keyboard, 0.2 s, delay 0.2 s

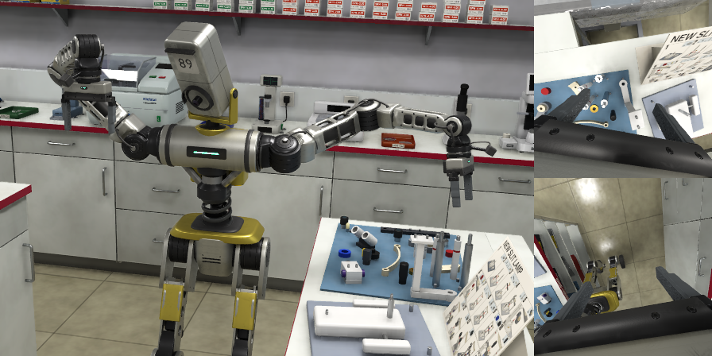R -452 363 1667, 0 100 0, -99 0 16, 110. L 576 544 1737, 14 97 -18, -54 -8 -84, 110. Base. Camera 846, 1 28 96, 100 -4 0

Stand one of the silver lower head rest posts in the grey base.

L> d2 r2 w5
